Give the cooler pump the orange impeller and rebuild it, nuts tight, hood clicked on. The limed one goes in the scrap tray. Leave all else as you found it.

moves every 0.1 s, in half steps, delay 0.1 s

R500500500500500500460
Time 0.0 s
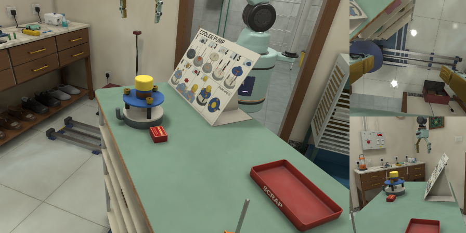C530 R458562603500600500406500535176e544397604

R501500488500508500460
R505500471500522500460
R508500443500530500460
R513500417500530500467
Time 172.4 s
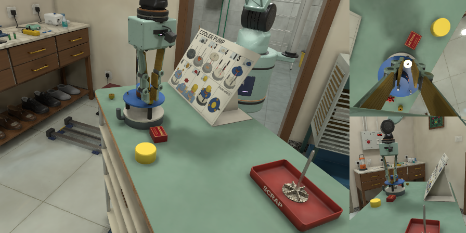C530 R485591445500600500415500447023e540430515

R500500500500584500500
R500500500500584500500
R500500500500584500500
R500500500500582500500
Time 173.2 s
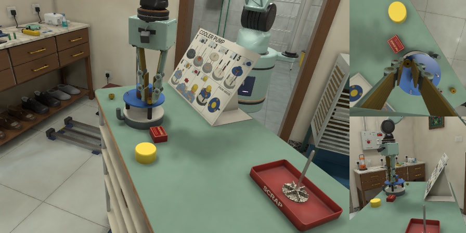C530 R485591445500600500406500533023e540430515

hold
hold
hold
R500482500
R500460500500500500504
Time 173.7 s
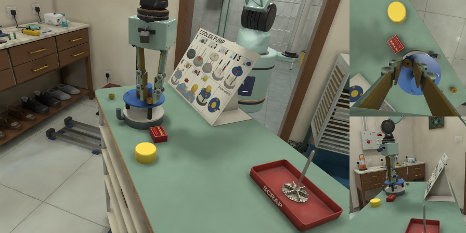C530 R485591445500600500406500534032e540430515

R499430504
R498414509500498500500
R494420528
R488446551501496498500
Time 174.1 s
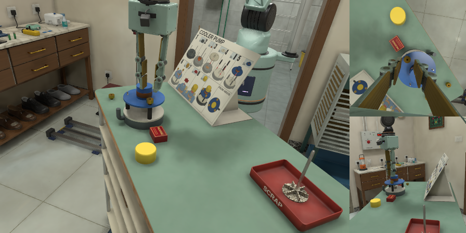C530 R485578445499600499406500534036e544423521

R484488576
R481520591501496498500
R481544594
R479552590503496500500
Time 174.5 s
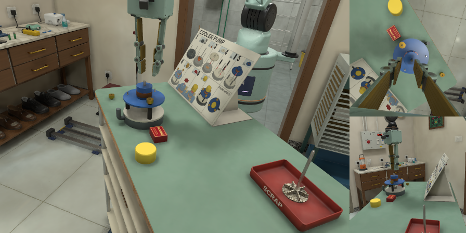C530 R481573460500600499405500531036e544417531

R481558587503496500500
R483562585
R482564582502498501500
R482564582502496501500
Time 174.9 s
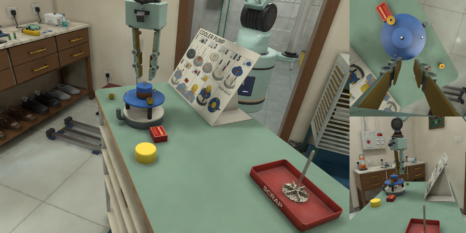C530 R477586479500600499404501529036e537417537

R482564582
R483564581502496501500
R484560576503496502500
R486554570503496502500
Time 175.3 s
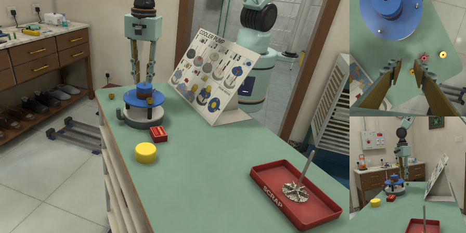C530 R473602498501600498403501526036e526422542

R491540551
R493524532502498501500
R497510513
hold
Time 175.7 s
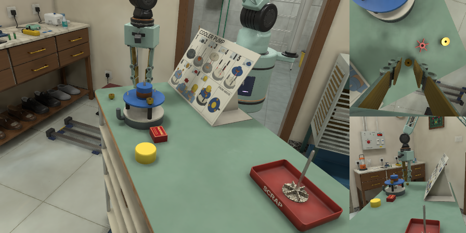C530 R471609508500600499403501524036e521424544

R500500500
hold
hold
R498506499
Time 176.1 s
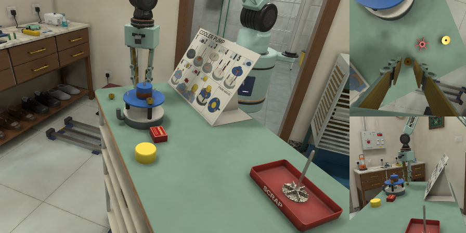C530 R471609508500600499403500524036e522424544

R498514499
R500524500
R500528500
R500522500
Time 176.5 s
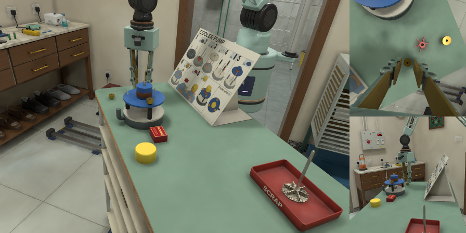C530 R471613508500600500403500524036e519427542

R500514500
hold
hold
R500500500
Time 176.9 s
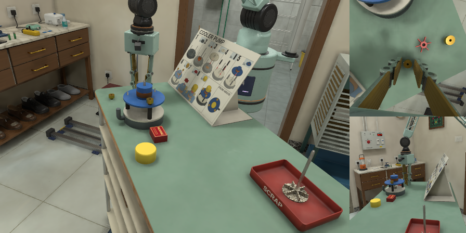C530 R470616508500600499403500524036e518428542

R500500500500498500463
hold
hold
hold
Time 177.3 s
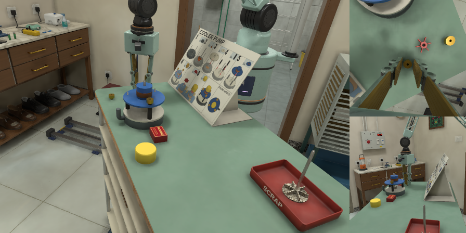C530 R470616508500600499403500523023e518428542

hold
hold
hold
hold
R501486498
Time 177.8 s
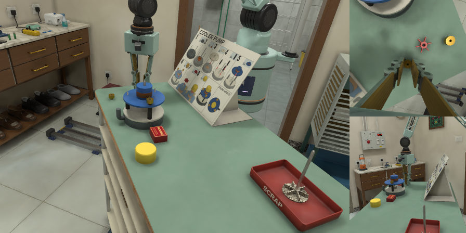C530 R470616508500600499403500523022e518428542

R503470492
R511450473
R519440452
R526436437
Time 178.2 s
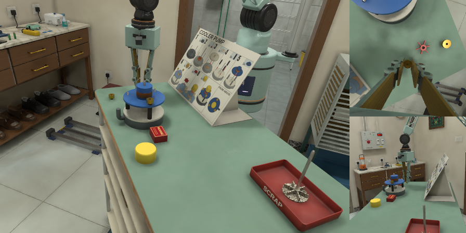C530 R472608505499600499403500523022e522424543

R529440429501500498500
R530442425
R531444423
R530444425
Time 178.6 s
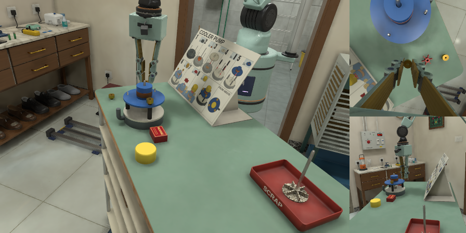C530 R478595489499600501403499523022e533419539

R530446425
R530450432
R525458438
R517476455
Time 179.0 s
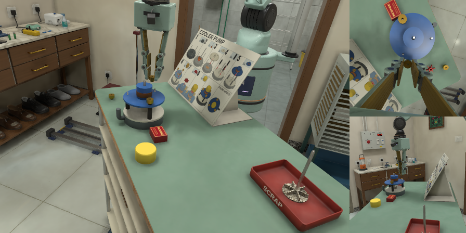C530 R485583474499600501403499523022e542416535

R511490473
R504500488
hold
hold
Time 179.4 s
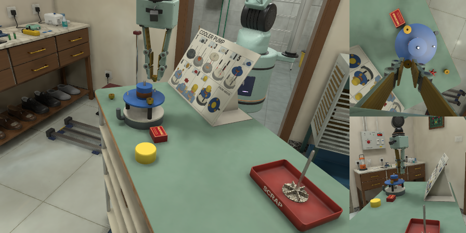C530 R487581469500600500403500523022e545416533

hold
R502518507
R504536511
R502538507
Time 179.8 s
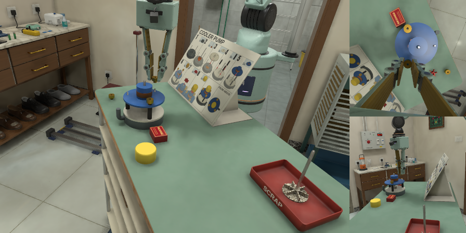C530 R487584470500600500403500523022e544416532

R502524504
R499516502
R500516500
R500514500
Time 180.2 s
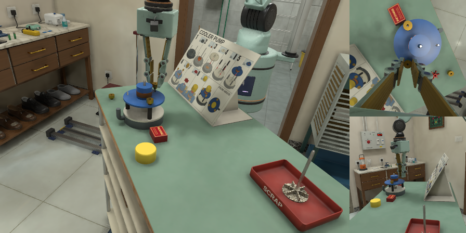C530 R487590470500600500403500523022e542419530

R500512500
R500508500
hold
hold
R500502500500534500500
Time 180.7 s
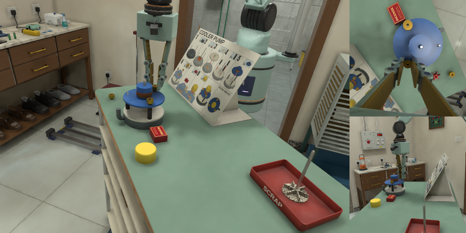C530 R487591470500600500403500523022e541419529

R500502500500568500500
R500502500500564500510
R500502500500532500504
hold
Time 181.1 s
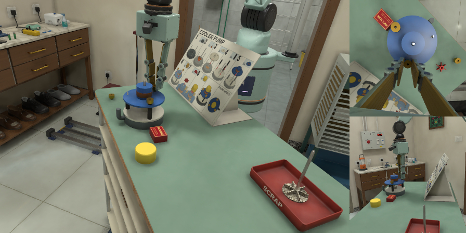C530 R487591470500600500418500557022e541419529

hold
R499500502
R495498504
R488498496
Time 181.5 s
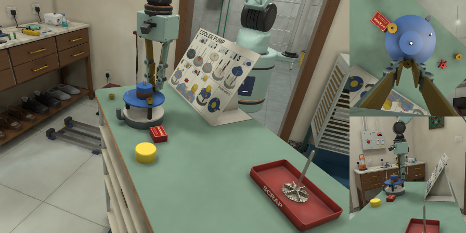C530 R487591471500600500419500558026e541420529

R480498480
R482498474
R497500480
R518500506
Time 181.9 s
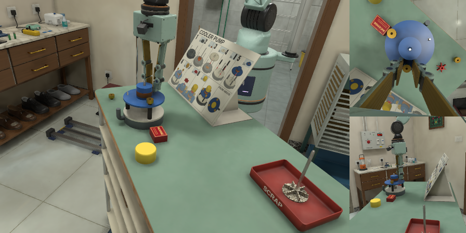C530 R485591467500600500418500558026e540422527

R542500544
R542500557
R516498538
R484500498
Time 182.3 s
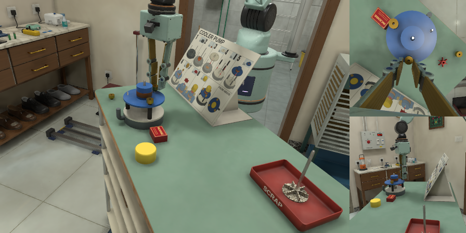C530 R490591474498600499418499558026e543417531

R460500457
R461500442
R482502461
R518498503
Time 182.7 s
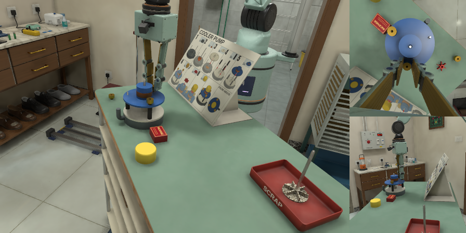C530 R485591468501600500418500558026e540421528

R542500544
R542502557
R519500537
R484500498
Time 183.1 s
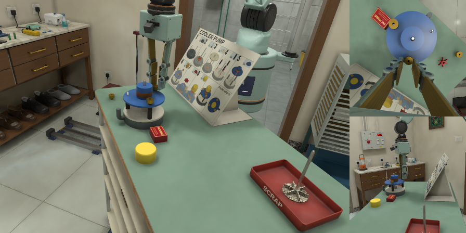C530 R490591474499600499418499558026e543417531

R460498457
R461500442
R484502462
R518500503
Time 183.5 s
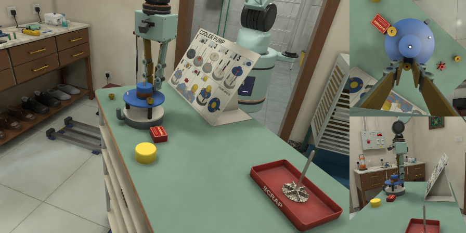C530 R485591468500600500418500558026e540421528

R543500546
R543500556
R518498539
R484500498
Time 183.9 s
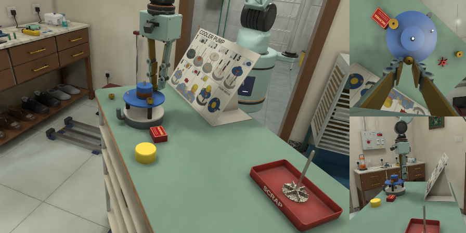C530 R490591474499600499418500558026e543417531

R459500456
R461502442
R484502462
R516500502
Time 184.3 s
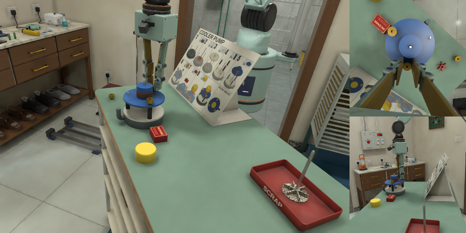C530 R485591467501600500418500558026e540422527

R542500544
R542500557
R519498537
R484500498
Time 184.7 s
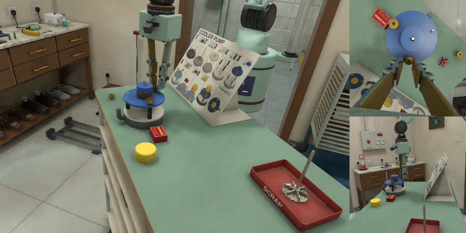C530 R490591474499600500418500558026e543418531

R458500456
R460500444
R482502461
R516500502
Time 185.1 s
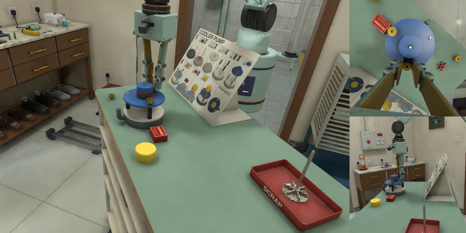C530 R485591468501600500418501558026e540421528

R543500543
R543500558
R520498540
R484500498
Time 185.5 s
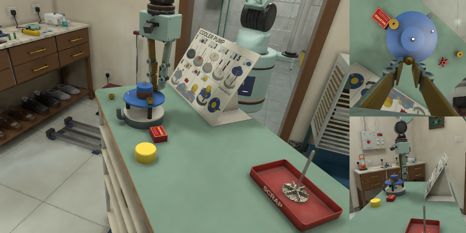C530 R490591474499600500418500558026e543418531

R458500456
R458502443
R484502462
R516500502
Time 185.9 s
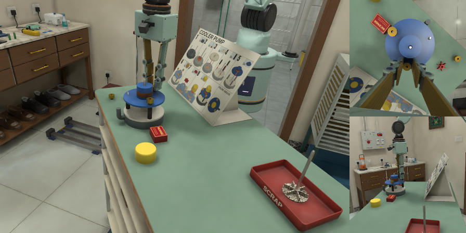C530 R485591468500600500418500558026e540421528

R542500544
R542500557
R518500539
R489500504
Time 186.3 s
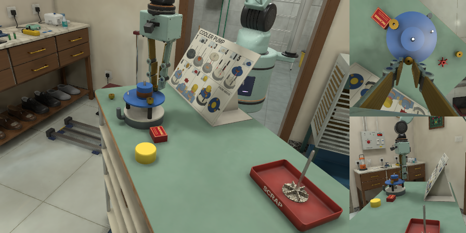C530 R490591474499600499418500558026e543417531

R474500478
R476500469
R486500479
R499500492
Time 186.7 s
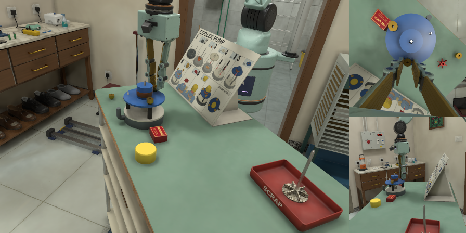C530 R487591471500600500418500558026e541419530

hold
hold
hold
hold
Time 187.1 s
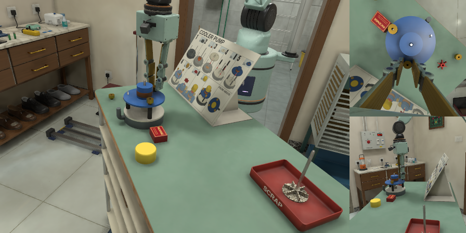C530 R487591470500600500418500558026e541420529

R499500504
R495500506
R486500492
R480500477
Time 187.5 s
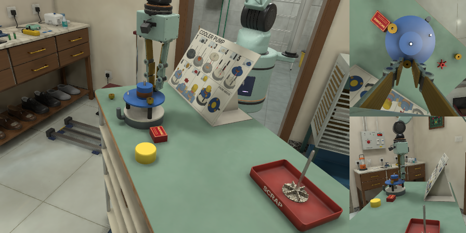C530 R487591471500600500418500558027e541419530

R487500477
R506500492
R532500524
R544500554
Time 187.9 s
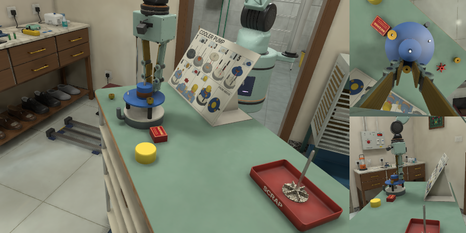C530 R485591468500600500419500558026e540421528

R531500552
R503500522
R469500474
R456500446
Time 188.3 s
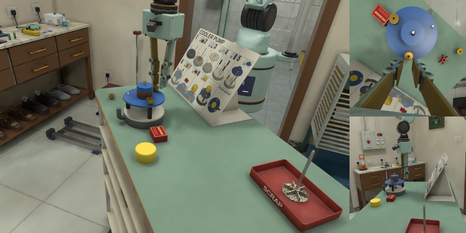C530 R490591475499600499418500558026e543416532

R468502450
R499502479
R530500523
R546502555
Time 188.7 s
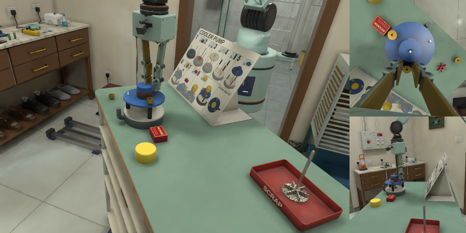C530 R486591468501600500418500558027e541420529

R533500553
R501500521
R467500474
R456500446
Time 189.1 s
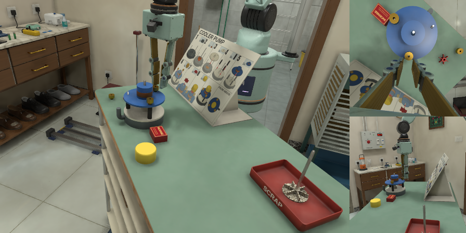C530 R490591475499600499418500558026e543417532

R469502448
R500502480
R530498523
R546500555
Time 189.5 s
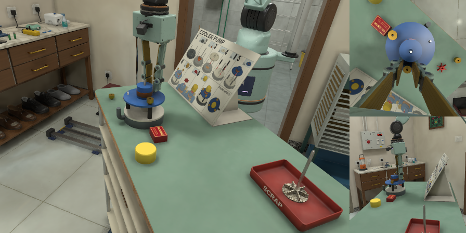C530 R485591467501600501418500558027e540421527

R532500550
R503500522
R480500490
R474498472
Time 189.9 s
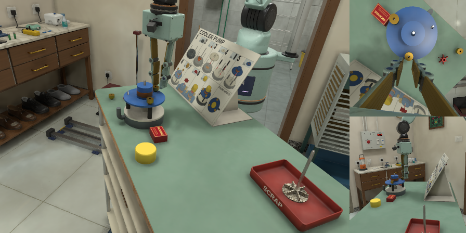C530 R490591475499600499418500558026e542417532

R479500471
R494504485500496503503
R501502496498472503500
R502500497498444503500
